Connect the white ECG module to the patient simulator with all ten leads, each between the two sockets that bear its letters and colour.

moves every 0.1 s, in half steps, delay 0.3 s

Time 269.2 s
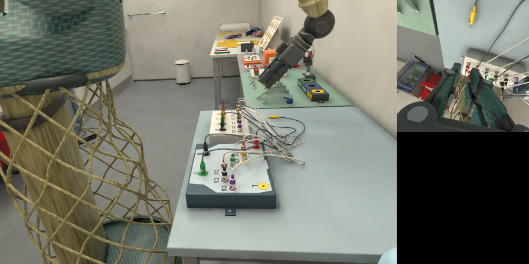C526 R561567484435573522479510403019e538426452

R529566508500494531500
R515574504502496530500
R504574503504498527500
R497564499503500521500
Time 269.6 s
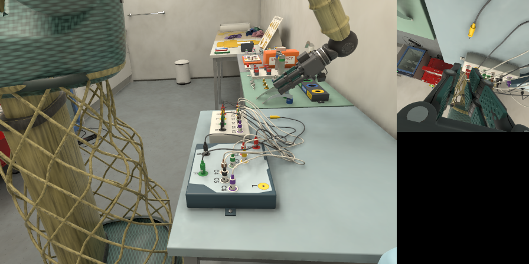C526 R572577487417554514484501401019e544460452

R496548497503502514500
R496530497502502508500
R496516497502502504500
hold
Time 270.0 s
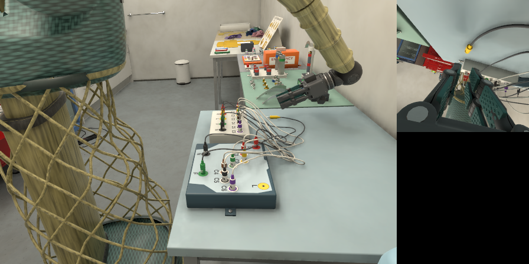C526 R574591487408538512486499401019e542489449

R498502501
R498502501500500500500
hold
R496504502
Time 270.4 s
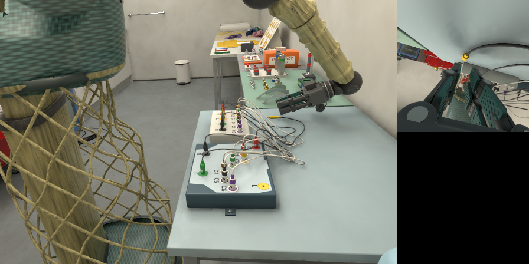C526 R573594487408536513486500401019e542493448

R488510508
R481518512
R482526509
R489526505
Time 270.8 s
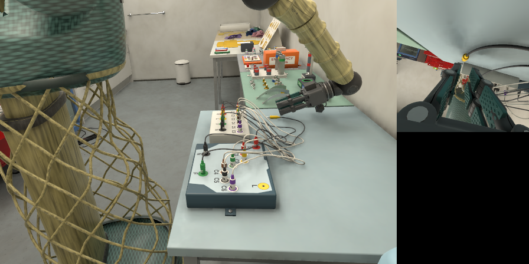C526 R573595487408536513486500401019e542493449

R496518502
hold
hold
R500502500500500500481
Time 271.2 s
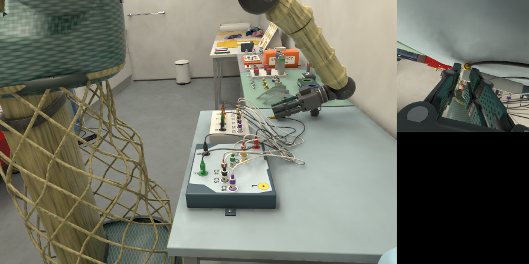C526 R570600489407536513486500401019e540497450

hold
hold
hold
R499496498
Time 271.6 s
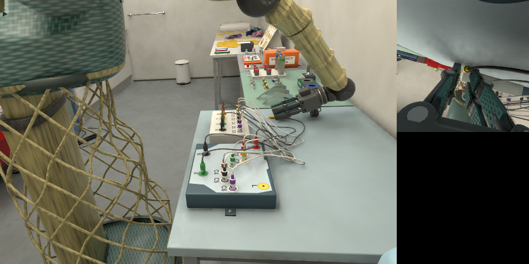C526 R570600489407535513486500401012e540498449

R499482498
R499460498500500496500
R497436499498500487500e525384497
R496418500497500481500e523352493
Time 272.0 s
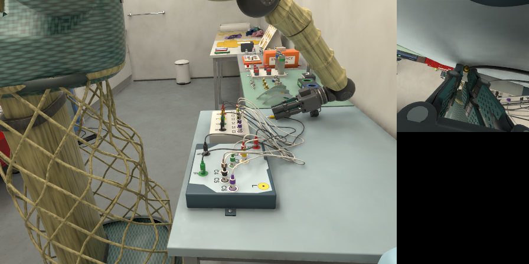C526 R569599489407535513486500401011e541495449

R494410501497500477500e519340480
R493406499496498473500e509338469
R492400493497500470500e501334453
R486398485496500469500e486330458
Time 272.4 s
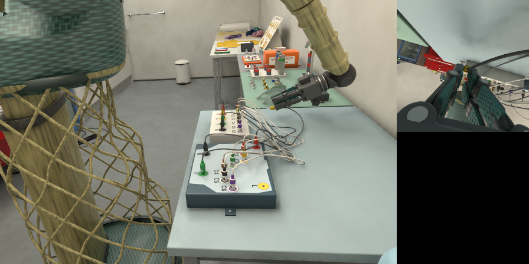C526 R569585489412545513485500401011e545466447

R480408463497500466500e472330469
R471430441496500464500e462344472
R468456418497500466500e463368460
R465480406498500470500e467396456
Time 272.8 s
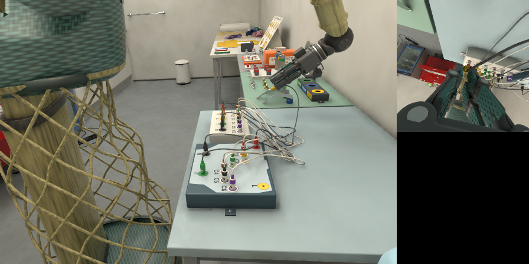C526 R566564487424564512485501401011e543430439

R464494400498500474500
R464498400497498477500
R464500400497498475500
R463502402497500475500
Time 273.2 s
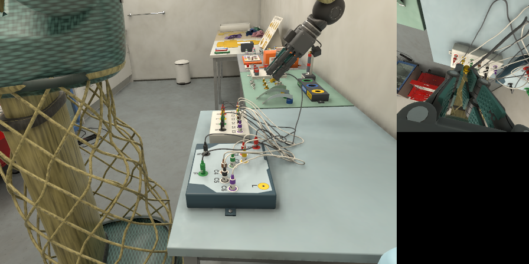C526 R559557469442581511485503401011e536405430

R464502400497500475500
R465502401497500475500
R465502401497500475500
R463502402497498475500
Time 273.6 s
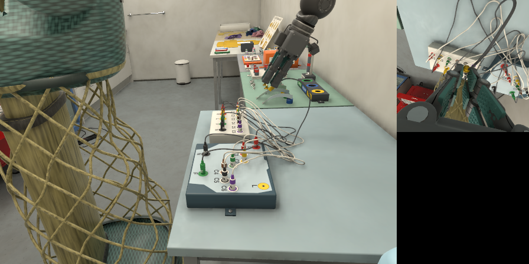C526 R550557447458590510486504401011e530393419

R463502402497498475500
R465504401497500475500
R465506401497500475500
R465504401495498476500
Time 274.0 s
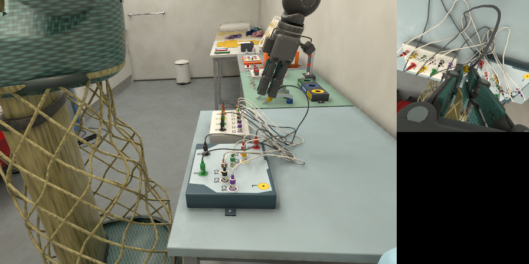C526 R542558425477597508488506401011e524385407

R465504401495498476500
R466504403493500477500
R467506401492500475500
R468512402492500475500
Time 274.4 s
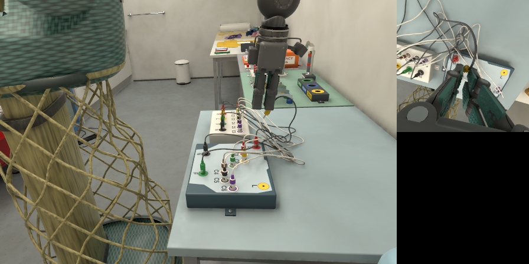C526 R535559403495600506489506401011e520381392

R470532412491500473500
R475556427491500473500
R485574456492500475500
R495580480494500478500
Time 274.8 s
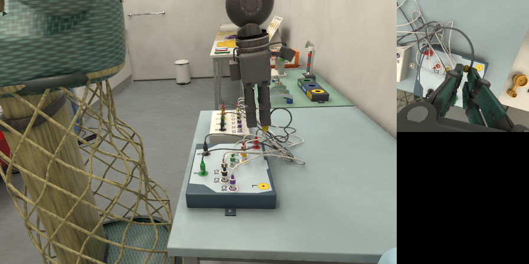C526 R527561382514599502490504401011e519385377

R499570494495500485500
R500554500497500490500
R499536503499500494500
R498520501500500496500
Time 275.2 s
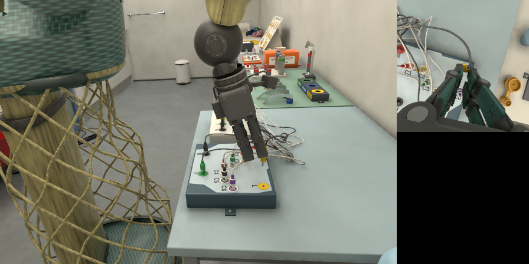C526 R524577374531595497491500400011e531405370

hold
hold
hold
hold
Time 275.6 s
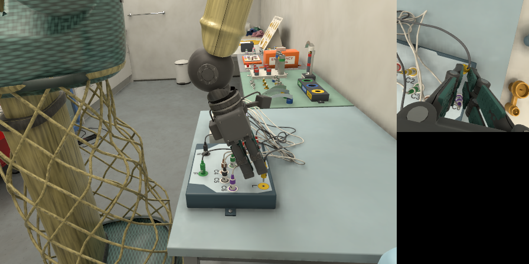C526 R524583374535593497490500400011e534412369

hold
R500502500
R501508502
R501510502
